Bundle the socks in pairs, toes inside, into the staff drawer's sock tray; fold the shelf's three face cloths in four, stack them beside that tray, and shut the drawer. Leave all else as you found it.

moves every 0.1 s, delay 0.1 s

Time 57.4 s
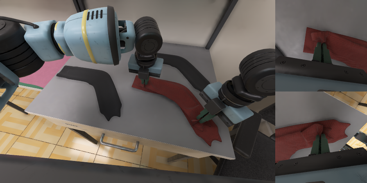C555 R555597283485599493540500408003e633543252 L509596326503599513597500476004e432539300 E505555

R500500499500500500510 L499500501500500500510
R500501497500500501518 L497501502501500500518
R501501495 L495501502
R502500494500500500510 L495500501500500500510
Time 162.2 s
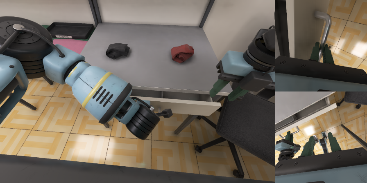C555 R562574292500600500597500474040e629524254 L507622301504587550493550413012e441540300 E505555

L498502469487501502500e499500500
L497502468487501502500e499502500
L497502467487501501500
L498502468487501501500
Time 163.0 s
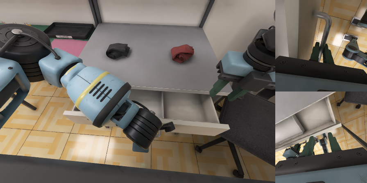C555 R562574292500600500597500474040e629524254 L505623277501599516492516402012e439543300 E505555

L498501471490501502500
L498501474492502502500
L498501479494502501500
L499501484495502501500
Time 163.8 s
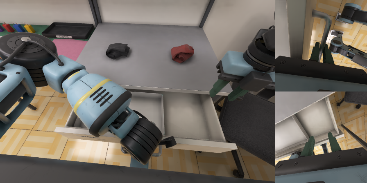C555 R562574292500600500597500474040e629524254 L504623261500600499492499400012e440547300 E505555

hold
L500500499
L500500497
L500500494499501501500
L500500493498501501500
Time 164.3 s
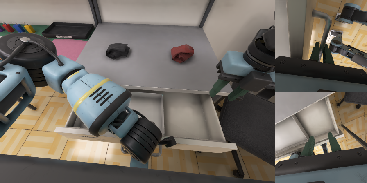C555 R562574292500600500597500474040e629524254 L504623261500600498492498400012e440547300 E505555

L500500492
L500499493498501500500
L500499492
L500499493
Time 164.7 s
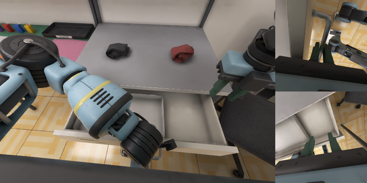C555 R562574292500600500597500474040e629524254 L503623258499600496492496400012e441548300 E505555

L500499492498501500500
L500499493
L500498493498501500500
L500498493
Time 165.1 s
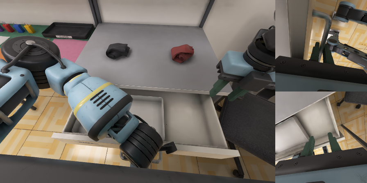C555 R562574292500600500597500474040e629524254 L503623255499600494492494400012e442549300 E505555

L500498492498501500500
L500498492
L500498493498502500500
L500497493
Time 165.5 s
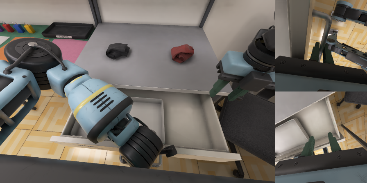C555 R562574292500600500597500474040e629524254 L503623253499600492492492401012e442550300 E505555

L500497493498501500500
L500497492
L500497492498501500500
L500500499500500500500
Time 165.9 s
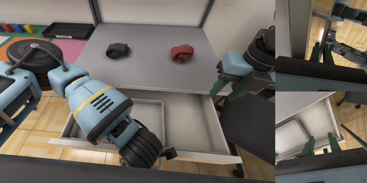C555 R562574292500600500597500474040e629524254 L503623251499600491492491401012e442550300 E505555

L500499500500501500500
hold
hold
hold
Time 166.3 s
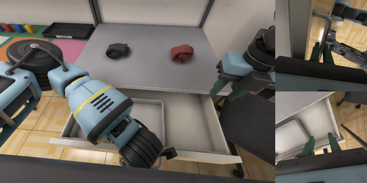C555 R562574292500600500597500474040e629524254 L503623251499600491492491401012e442551300 E505555

hold
L500500500500500500500
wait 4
L500500500500500500510
hold
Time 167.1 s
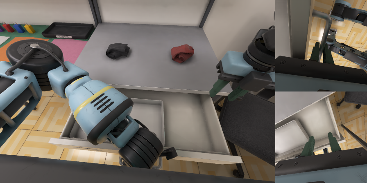C555 R562574292500600500597500474040e629524254 L503623251499600491492491401013e442551300 E505555

L500500500500500500509
hold
hold
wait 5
L500490500500501500500
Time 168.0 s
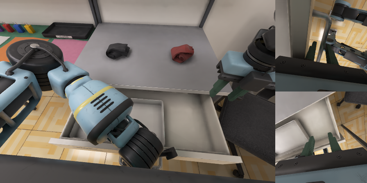C555 R562574292500600500597500474040e629524254 L503623251499600491492491401028e442551300 E505555

L501479500500502500500
L501472501
L500469503500499500506
L498468507501494500500
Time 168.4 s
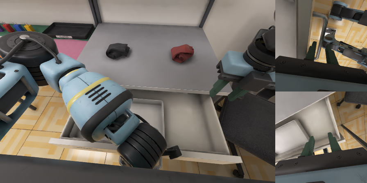C555 R562574292500600500597500474040e629524254 L503614251499600491491491401028e442546300 E505555

L495469510502489500508
L491471515503486501500e483476500
L487473522503485501507e476475498
L483476525503484500500
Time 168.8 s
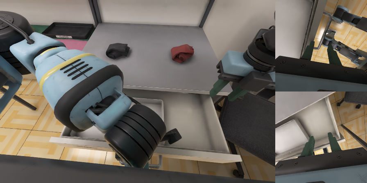C555 R562574292500600500597500474040e629524254 L500600256500600494507494400045e437537300 E505555

L481479528504484500506
L481481528504484501500
L481483528503484500508
L481484527504485499500
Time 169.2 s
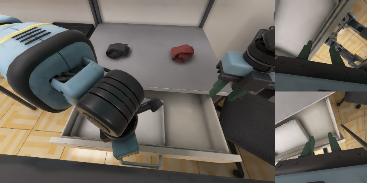C555 R562574292500600500597500474040e629524254 L492591268500600499531499405058e423529298 E505555

L480485527504485499508
L480486528504485498500
L479486529504484498508
L478486530505484498500
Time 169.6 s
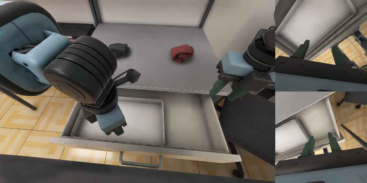C555 R562574292500600500597500474040e629524254 L483585280503600505552503414074e408526294 E505555

L477487531505485498508e472493484
L476488531504485498500
L476488532504485498508
L475489533505484498500
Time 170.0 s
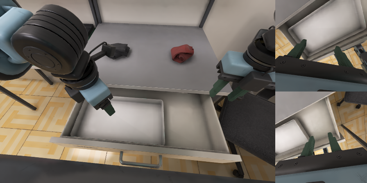C555 R562574292500600500597500474040e629524254 L473579293504599512570506429090e395524287 E505555

L474490534505484498508
L472491535504485498500
L471493535504485498507
L473495533504486498500e484502487
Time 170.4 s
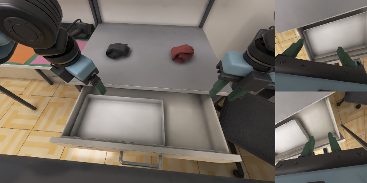C555 R562574292500600500597500474040e629524254 L462575308504598519585507447106e385525280 E505555

L475496530504487498503e488501489
L480497524503490499500e491501492
L485499518502492499500e495500495
L492499510e497499497
